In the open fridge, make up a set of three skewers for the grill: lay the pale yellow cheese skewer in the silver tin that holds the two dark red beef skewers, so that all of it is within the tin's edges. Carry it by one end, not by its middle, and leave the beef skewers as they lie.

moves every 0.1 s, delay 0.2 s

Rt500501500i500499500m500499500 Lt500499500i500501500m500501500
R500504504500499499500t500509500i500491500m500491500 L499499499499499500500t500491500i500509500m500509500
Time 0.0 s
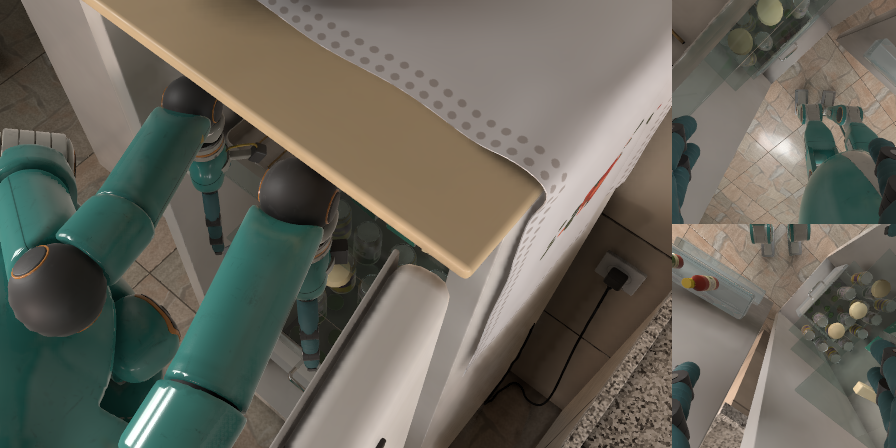C561 R494712343500600500492500600126t500425646i512574647m488574647e463661275 L458752401500600500508500400126t500575645i512426647m488426647e433681331

R500511510500496496500t500512500i500488500m500488500 L499499498498498501500t500488500i500512500m500512500
R500519516501494494500t500511500i500489500m500489500 L497497495497497501500t500489500i500511500m500511500
R501524521501492492500t500508499i500490499m500490499 L496496493496495502500t500492500i500511500m500511500
R503527525501491491500t500506500i500489500m500489500 L494494491494493503500t500493500i500511500m500511500
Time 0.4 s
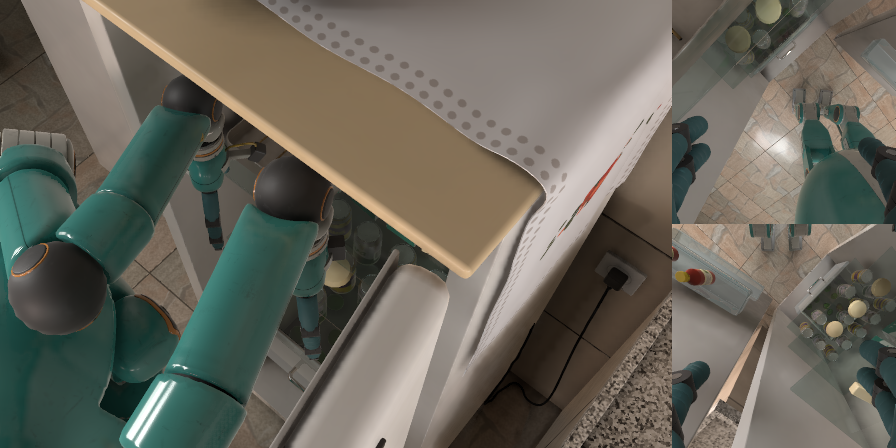C561 R494717347505600501487500599108t500436646i512562647m488562647e464661277 L457752400499600497511498401109t500564646i512438647m488438647e433680332

R505530528501490490500t500506500i500489500m500489500 L492492489493491504500t500494500i500511500m500511500
R508530530502489489500t500506500i500488500m500488500 L491489489493490504500t500494500i500511500m500511500
R510529530502489489500t500507500i500489500m500489500 L490488489493489505500t500494500i500511500m500511500
R513527530501489490500t500508500i500489500m500489500 L488487490493488506500t500493500i500511500m500511500
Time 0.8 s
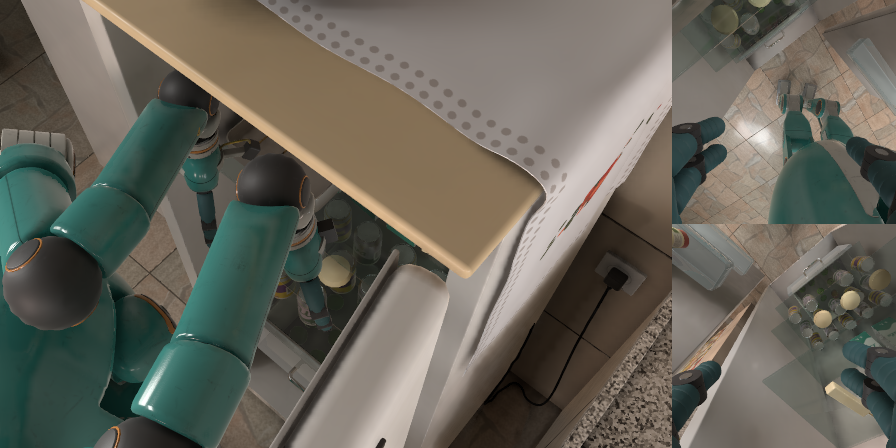C561 R496729359519598504473501596088t500444646i512549647m488549647e466663285 L454748396495599488524489403088t500556646i512450647m488450647e432678333

R516527530501488490500t500508500i500488500m500488500 L486486492494487507500t500492500i500511500m500511500
R520525529501488490500t500509500i500489500m500489500 L485485495496487507500t500491500i500512500m500512500
R522524528501488489500t500509500i500495500m500495500 L484485496497487508500t500491500i500512500m500512500
R525523525502488489500t500509500i500496500m500496500 L483486498498487508500t500491500i500505500m500505500
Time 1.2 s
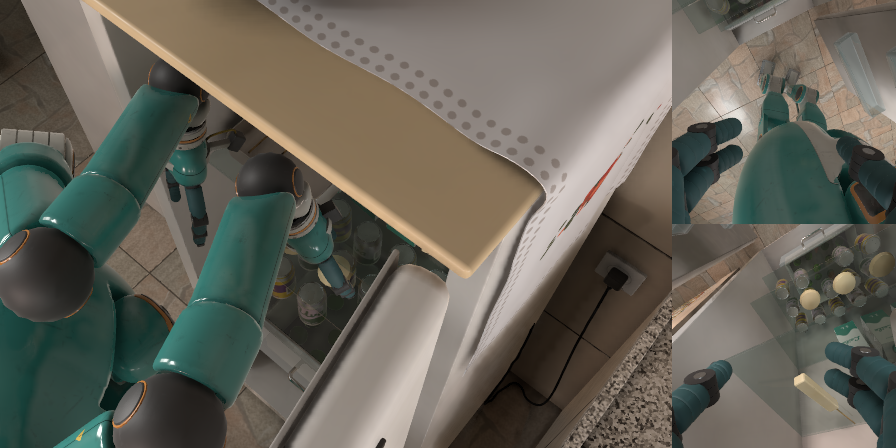C561 R504741372532594510457505590065t500453646i512536647m488536647e469668296 L448742392490597478543484411067t500547646i512463647m488463647e430675334

R527522523503488490500t500511500 L483486501500487508500t500491500i500505500m500505500
R530521520503488491500t500504499i500494499m500494499 L483487502501488508500t500489500
R530519517503488491500t500515497i500487497m500487497 L483488503502489508500t500496499i500504499m500504499
R529517514504489491500t500504499i500498499m500498499 L483489505503490507500t500485496i500513497m500513497
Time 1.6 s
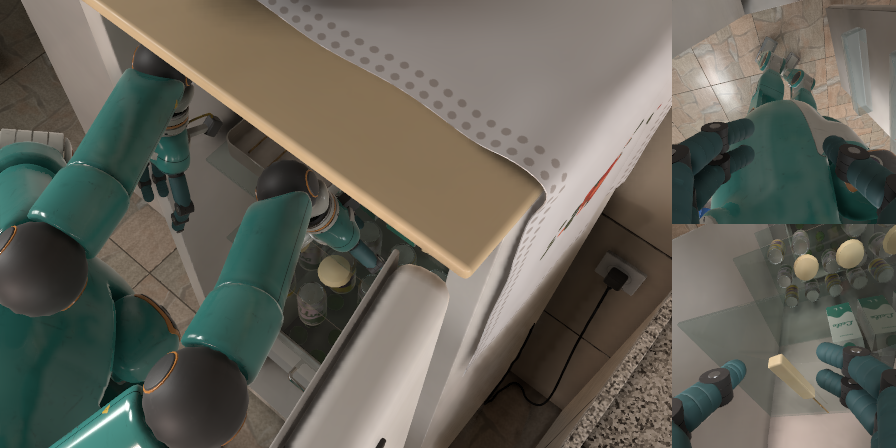C561 R515750383543588520443510581050t500464646i512532647m488532647e473676303 L440736391483595474561490421048t500536646i512471647m488471647e429674334

R526515512504490492500t500501501i500504501m500504501 L484490505503491506500t500497499i500502499m500502499
R523512510503492494500t500496501 L486491505503492506500t500487497i500508498m500508498
R521511507503493495500 L488493505503493505500t500502501i500494501m500494501
R518509505502494496500i500502500m500502500 L491495504503495504500
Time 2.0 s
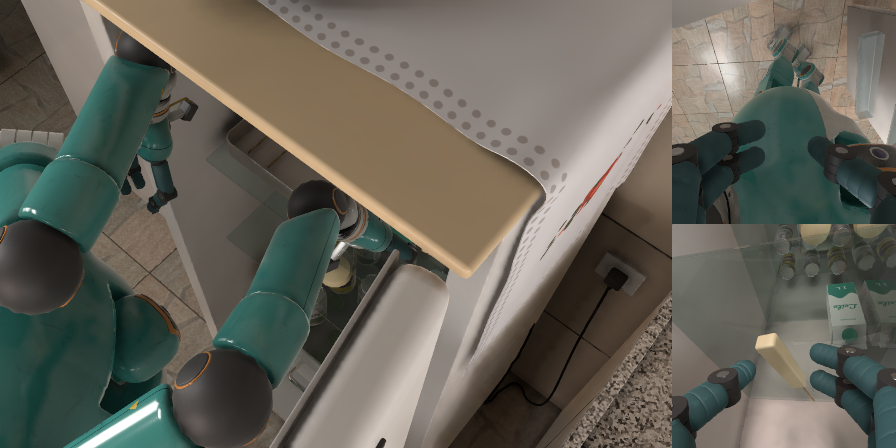C561 R527756389549582531432513573045t500468645i512530647m488530647e477683304 L433731393478594476572499431032t500526644i512477645m488477645e428673334

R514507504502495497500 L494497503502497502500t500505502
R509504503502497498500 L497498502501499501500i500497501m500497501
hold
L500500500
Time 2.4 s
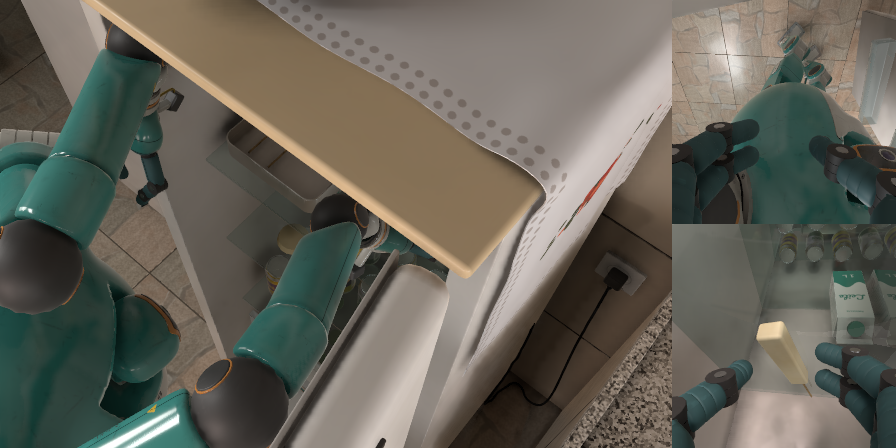C561 R533760391550578537428514568048t500467645i512532647m488532647e480688304 L430730395476594477576503435039t500529645i512473646m488473646e428673335

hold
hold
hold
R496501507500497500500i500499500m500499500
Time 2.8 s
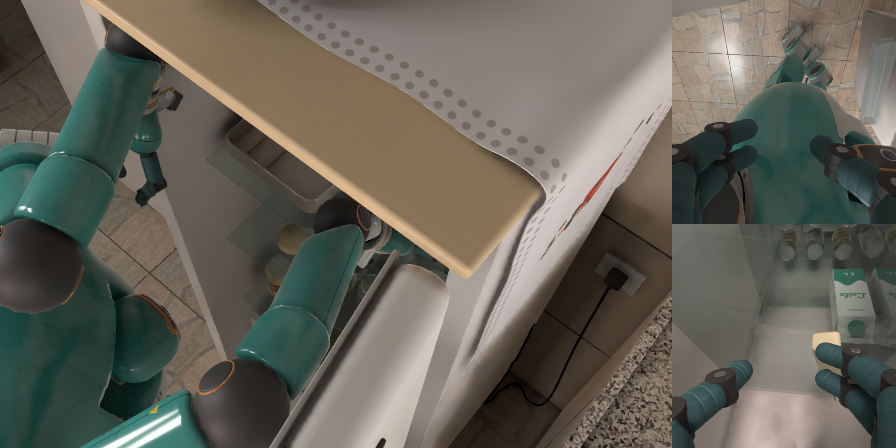C561 R533760391550578537428514568048t500467645i512532647m488532647e480688304 L430730395476594477576504435040t500529645i512472647m488472647e428673335

R492503514501494501500t500507499i500495499m500495499
R491506521501492502500t500503500i500497500m500497500
R494509524502491503500t500508499i500494499m500494499
R501512523502491504500t500499501i500500501m500500501
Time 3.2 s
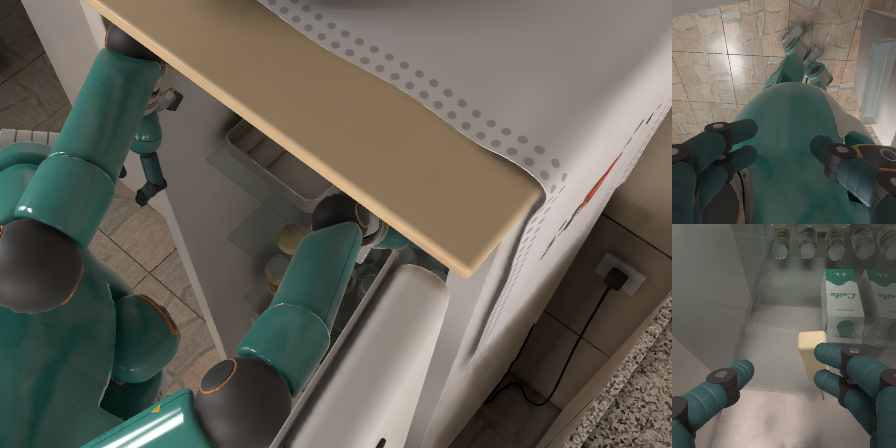C561 R531761396546579541423512562041t500471645i512529646m488529646e480691306 L430730395476594477576504435040t500529645i512472647m488472647e428673335

R508513519501492505500
R509511514499494506500
R506508509498496507500i500501500m500501500
R504505505498497506500
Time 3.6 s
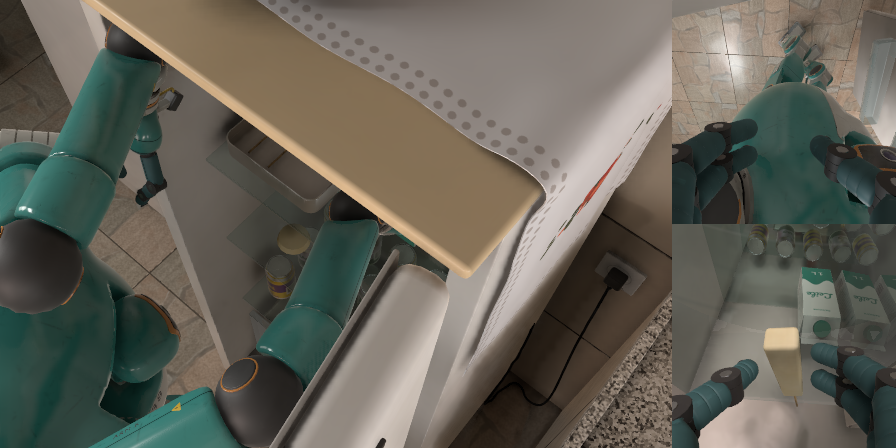C561 R532766405535581547415506553041t500471646i512529647m488529647e483704311 L430730395476594477576504435040t500529645i512472647m488472647e428673335

R503504504498498505500
R503502503498499504500
R503500503498499503500
hold
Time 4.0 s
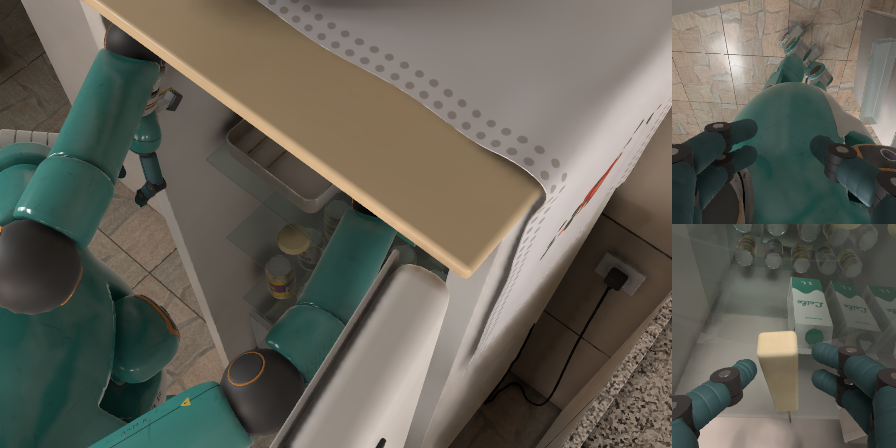C561 R533769407526586545413500550041t500470646i512528646m488529647e482711316 L430730394476594477576504435040t500529645i512472647m488472647e428673334

R502501502500500500500
Ri500503502
Ri500505502
hold
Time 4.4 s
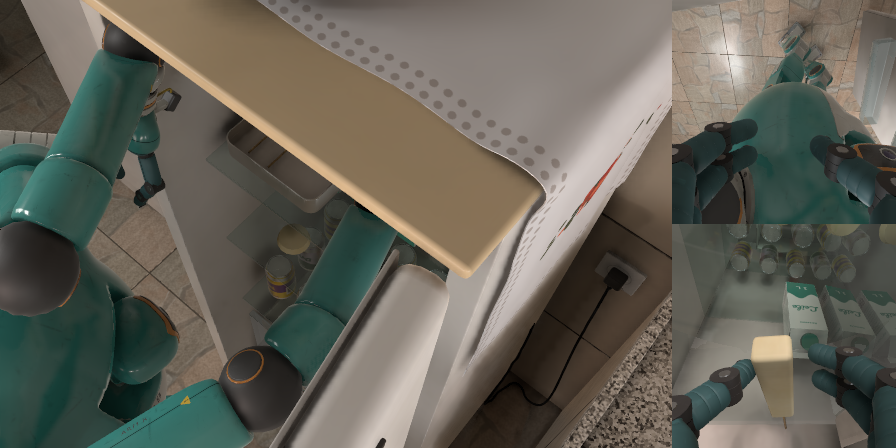C561 R532769407524586545413499549040t500470646i512526645m488529647e482712316 L430729394476594477576503435040t500529645i512472647m488472647e428673334

Ri500507502
R502501501500500500500t500505500i500500502m500495500
R502501501500501500500i500498502
R504500499501502499500t500506500i500498502m500495500
R505500499t500506500i500497501m500495500
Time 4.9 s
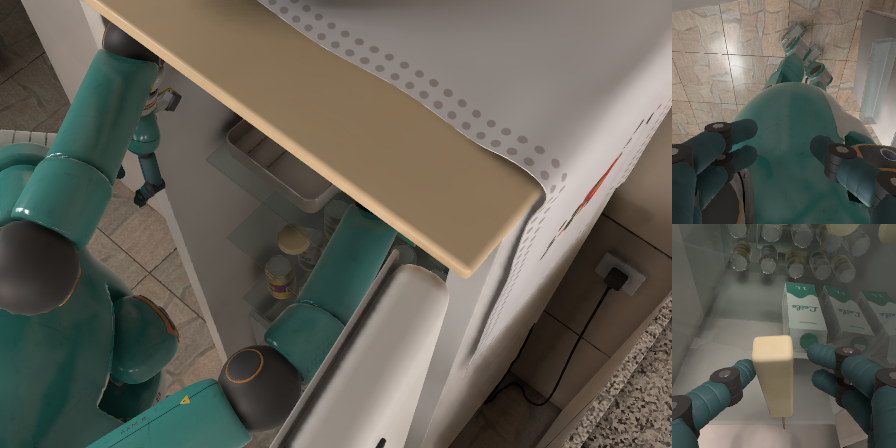C561 R531769407523586545413498549037t500472646i512524645m488527647e482712316 L430730394476594477576504435040t500529645i512472647m488472647e428673335

Rt500506500m500495500
Rt500506500i500496501m500495500
Rt500506500m500495500
Rt500500499i500499501m500499500
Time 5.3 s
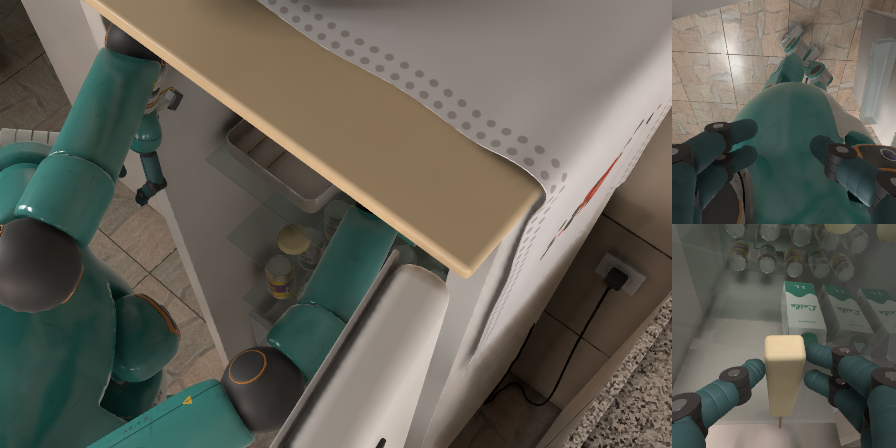C561 R532769407524586545413498550027t500479646i512523646m488522647e482711315 L430730395476594477576504435040t500529645i512472647m488472647e428673335

Rt500506497i500497499m500495498
Rt500511496i500494499m500492497
Rt500515494i500491497m500489496
R501500498501501498500t500511496i500492498m500491497
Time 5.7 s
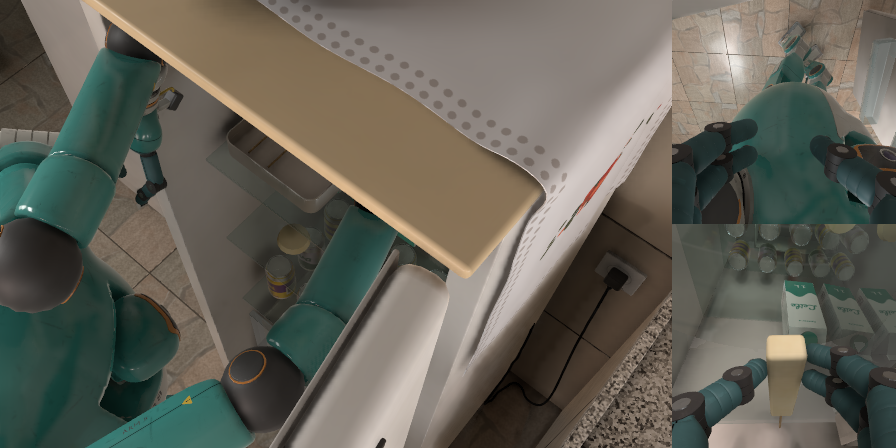C561 R532769407524586545413498550024t500480645i512523646m488521647e482711315 L430730395476594477576504435040t500529645i512472647m488472647e428673335

R497499498501501496500t500508497i500494498m500492497
R495496498502501494500t500509497i500493498m500491497
R493494497504501494500t500508498i500495499m500492498
R489488497505502493500t500508497
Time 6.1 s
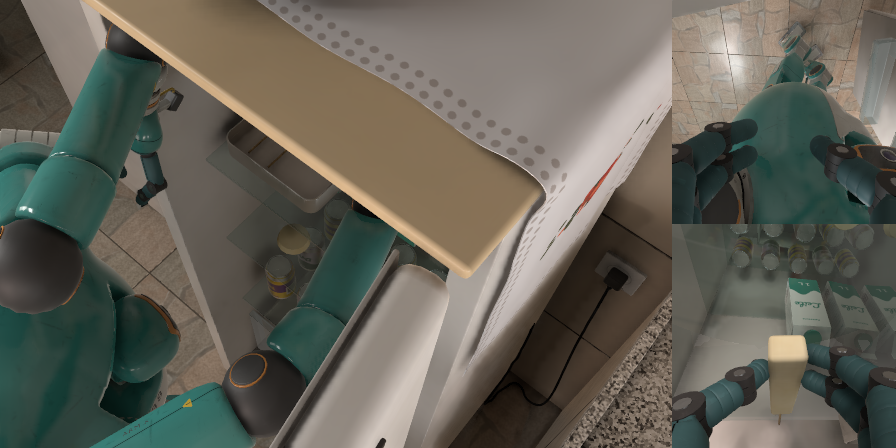C561 R532769406528584546414501551022t500482645i512522646m488520647e483708312 L430730395476594477576504435040t500529645i512472647m488472647e428673335

R486482497506503493500
R483477498506503494500t500509497i500494499
R483477499505504496500t500510496i500493498m500491497
R485479500505504498500t500512496i500492498m500490497
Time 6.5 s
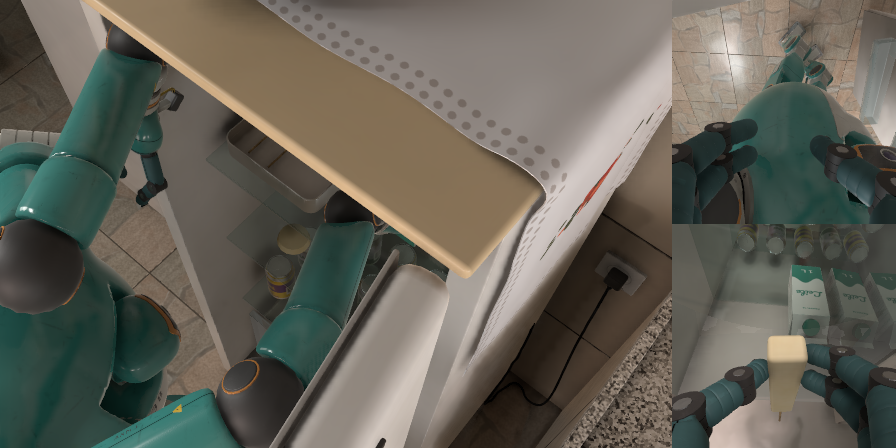C561 R527763405538577551416505554023t500481645i512522646m488520647e482695307 L430730395476594477576504435040t500529645i512472647m488472647e428673335

R489483501504503499500m500489497
R494490500502502499500m500489496
Ri500491498
hold
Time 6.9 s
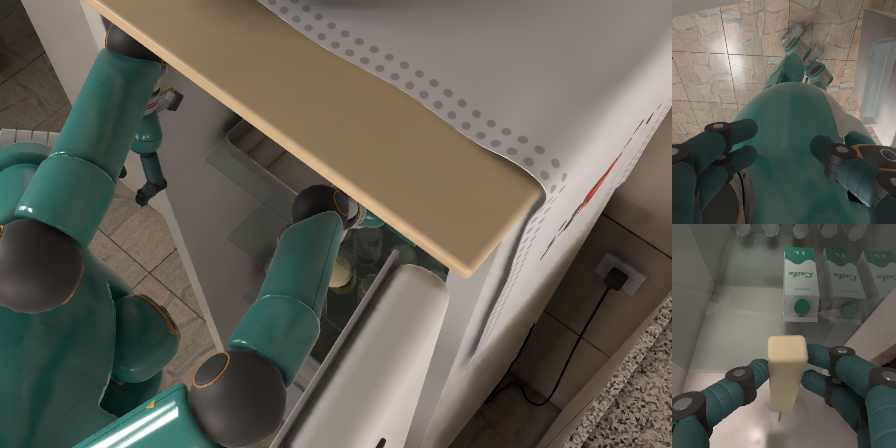C561 R521755405543572554419504559022t500482645i512522646m488520647e478687306 L430730395476594477576504435040t500529645i512472647m488472647e428673335

hold
R494498504
R487497508499500501500
R479497513498500501500
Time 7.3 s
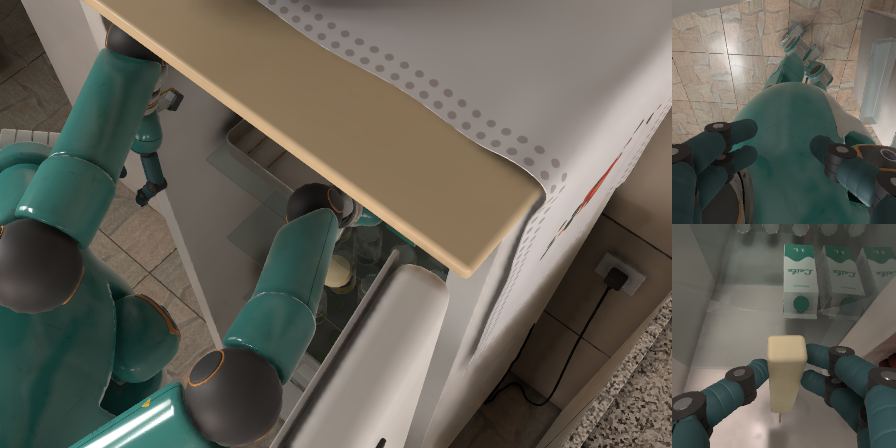C561 R521755405544572554419504559022t500482645i512521646m488520647e478686307 L430730395476594477576504435040t500529645i512472647m488472647e428673335

R475497515498500502500
R470498518497499503500
R467498520497499503500
R465501521497499502500
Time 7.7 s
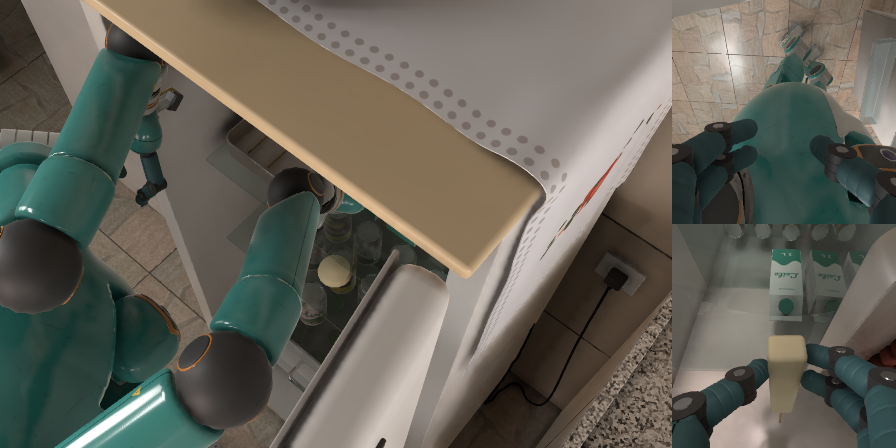C561 R511753411542575552419504559022t500482645i512521646m488520647e474685312 L430730395476594477576504435040t500529645i512472647m488472647e428673335

R466502520497500502500
R470504517498500502500
R476504514498499502500e488500516
R481504511499499502500
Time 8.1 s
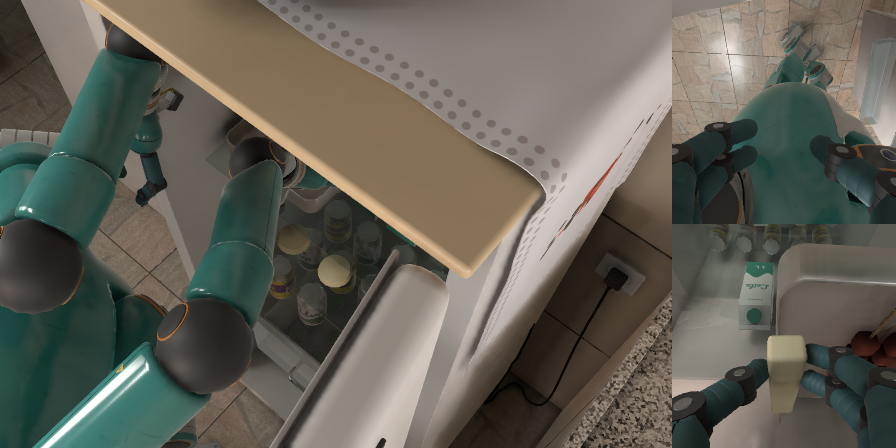C561 R497754419538578549419504558022t500482645i512521646m488520647e468684321 L430730395476594477576504435040t500529645i512472647m488472647e428673335

R485503509499500501500
R491502505
hold
R500500500
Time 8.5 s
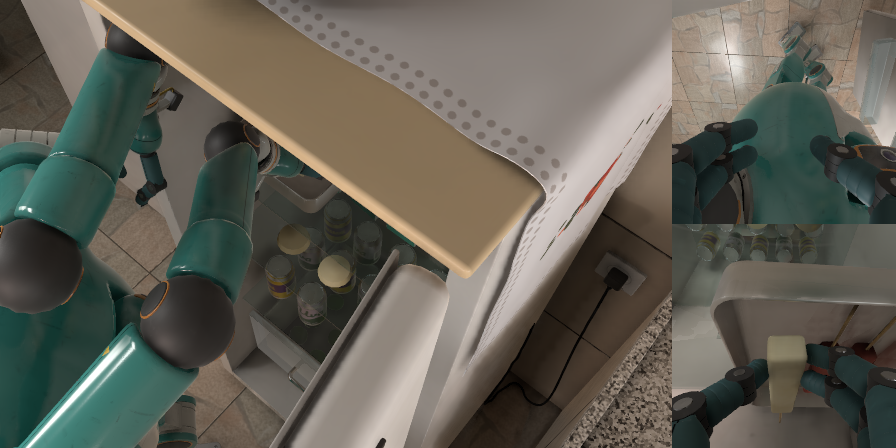C561 R489756423537580547418504557022t500482645i512521646m488520647e465685326 L430730395476594477576504435040t500529645i512472647m488472647e428673335

hold
R500501500
R500507501499500502500
R501514502
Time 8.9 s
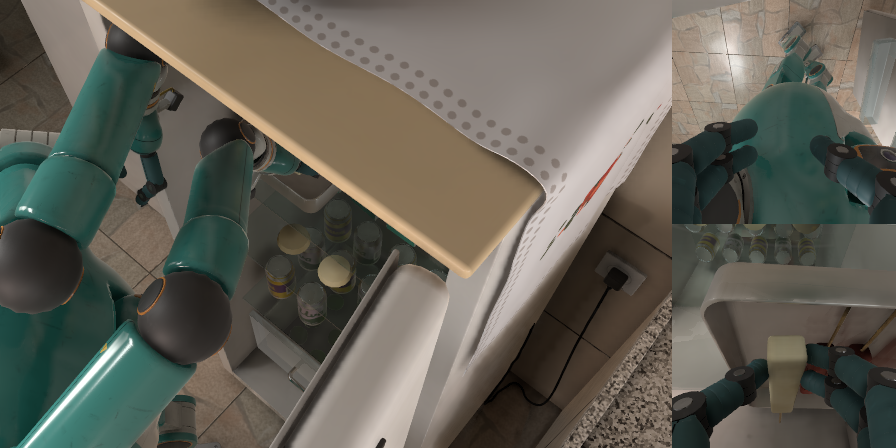C561 R489756424537580547418504557022t500482645i512521646m488520647e465685326 L430730395476594477576504435040t500529645i512472647m488472647e428673335

R501517503499501502500
R501516503498501502500
R500515503498500503500
R501512502499500502500
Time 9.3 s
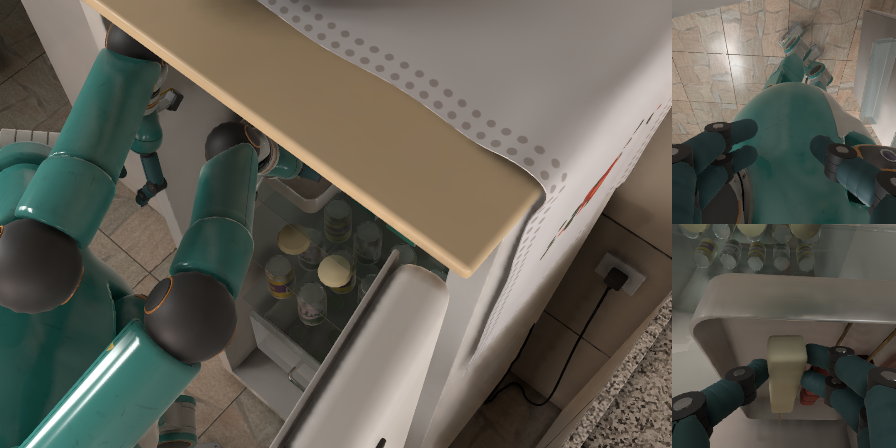C561 R489762425534582545419502558022t500482645i512521646m488520647e466690328 L430730395476594477576504435040t500529645i512472647m488472647e428673335

R501510501499500501500
R500507501499500501500
R500504501
hold
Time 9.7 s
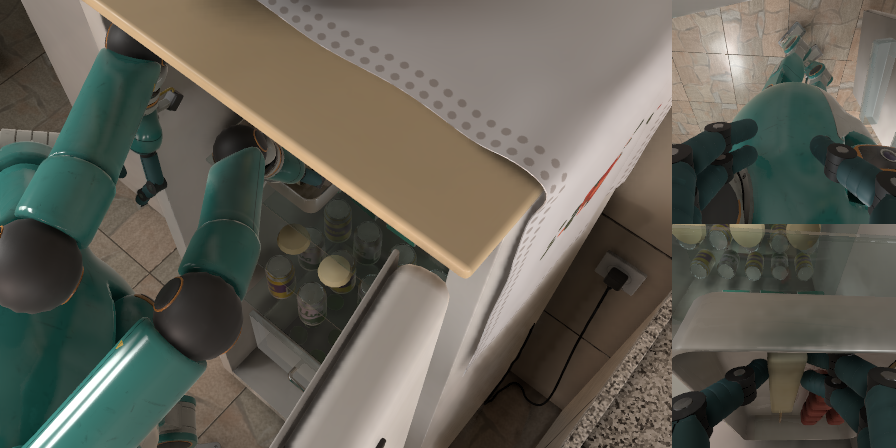C561 R489767425532584543418501558022t500482645i512521646m488520647e466694330 L430730395476594477576504435040t500529645i512472647m488472647e428673335

hold
Rt500509497i500494499m500492498
Rt500503499i500498499m500497499
Rt500499500i500501500m500501500
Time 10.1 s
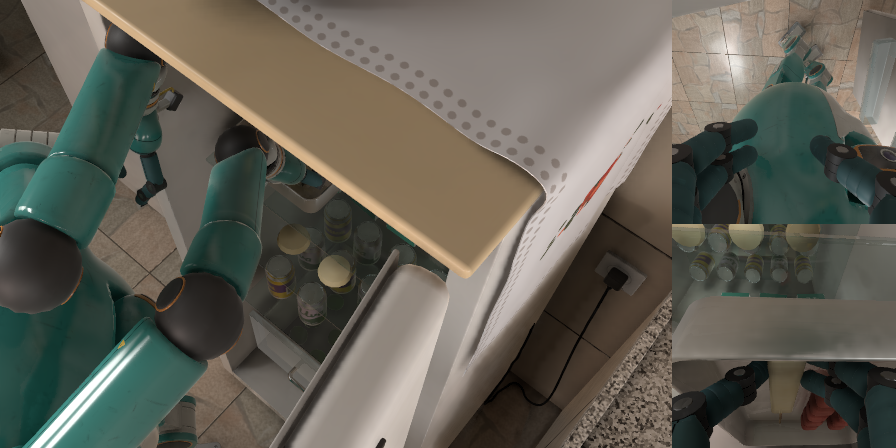C561 R489768425532585543419501558022t500481645i512521646m488520647e466694330 L430730395476594477576504435040t500529645i512472647m488472647e428673335

Rt500498500i500502500m500502500
Rt500497500i500504500m500503500
Rt500497500i500505501m500504500
Rt500494500i500507501m500504500
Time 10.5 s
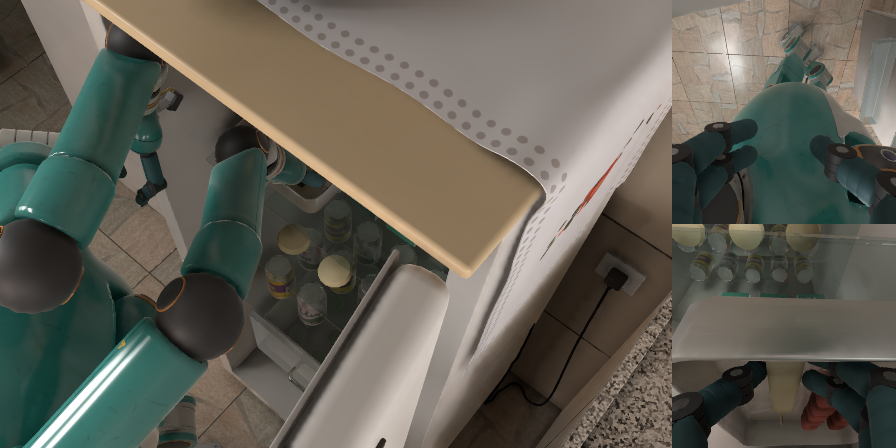C561 R489768425532585543419501558027t500478646i512523646m488522647e466694330 L430730395476594477576504435040t500529645i512472647m488472647e428673335

Ri500507501
Ri500508501
hold
R500500500i500506501
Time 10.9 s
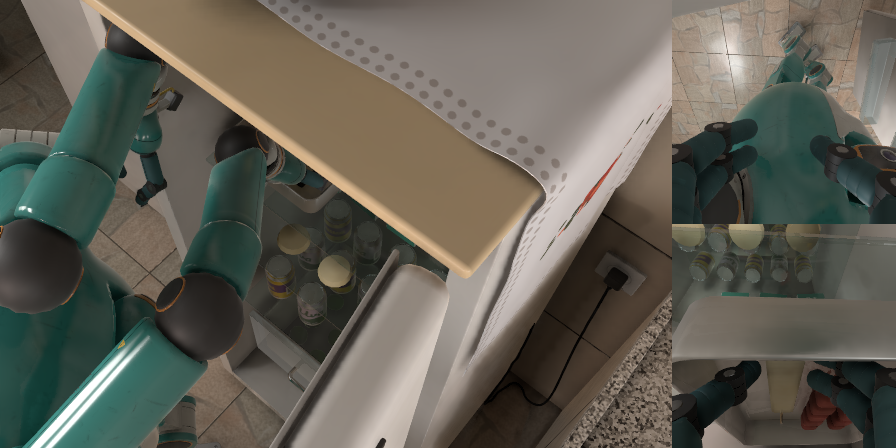C561 R489768425532584543419501558037t500473646i512528646m488526647e466694330 L430730395476594477576504435040t500529645i512472647m488472647e428673335

R498495498501500499500
R497487497503500497500
R496479494505501496500i500497500
R493475491506500496500i500493500
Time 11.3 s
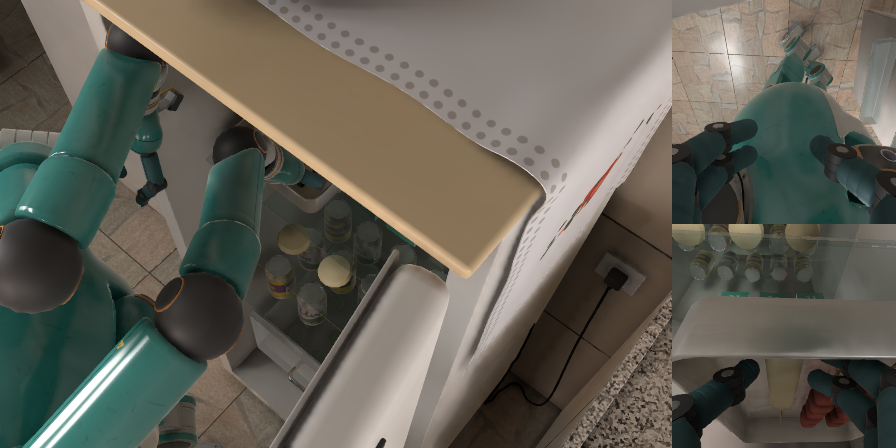C561 R488765425533583545419501558040t500472646i512534647m488526647e466691329 L430730395476594477576504435040t500529645i512472647m488472647e428673335

R491473484505499496500
R488473477504499497500
R486478469501498499500
R484483463499498501500
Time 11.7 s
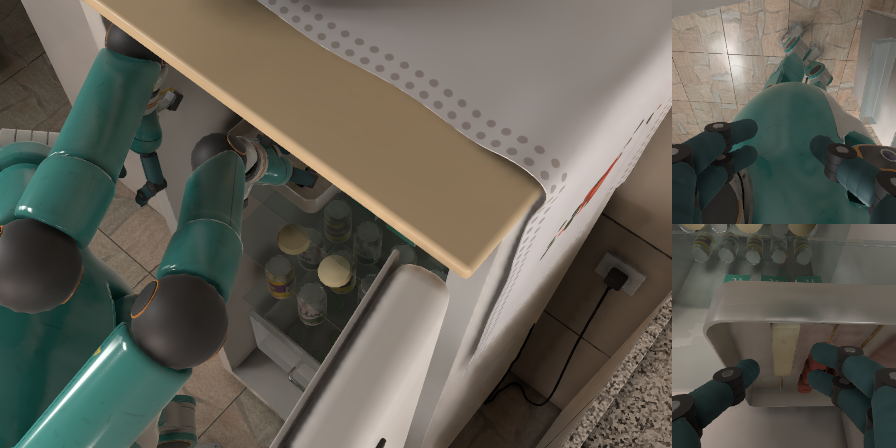C561 R484754418537577552418501558037t500472646i512527647m488526647e463678321 L430730395476594477576504435040t500529645i512472647m488472647e428673335

R486488465498498502500
R488491469498497502500e499484475
R490493476498498502500
R492495482498499501500
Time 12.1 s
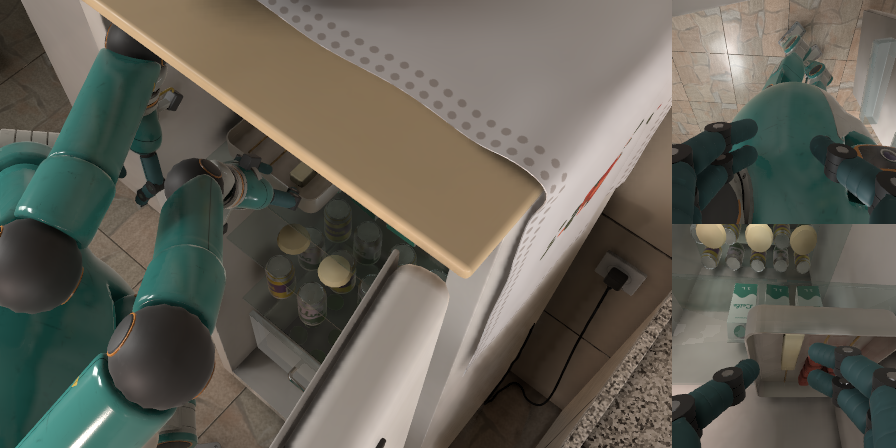C561 R478748403534578552416501554037t500472646i512527647m488526647e463668307 L430730395476594477576504435040t500529645i512472647m488472647e428673335

R496498490498499501500
R499499497
hold
hold
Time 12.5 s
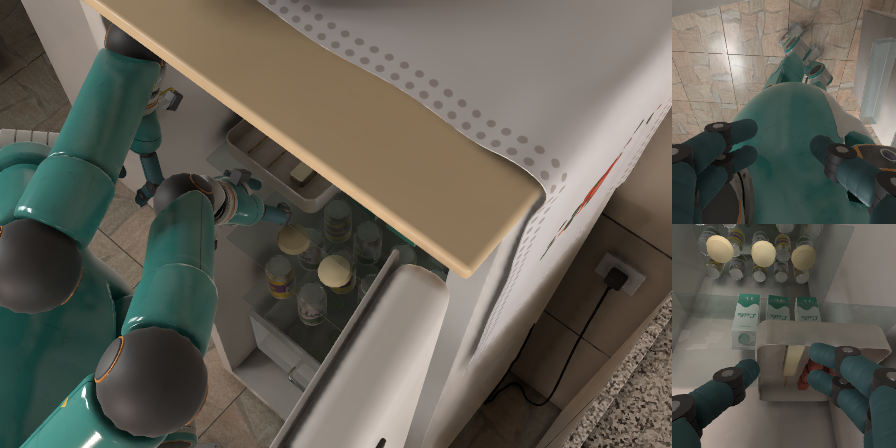C561 R476747398532580551415501553037t500472646i512527647m488526647e463666303 L430730395476594477576504435040t500529645i512472647m488472647e428673335

hold
hold
hold
hold
hold
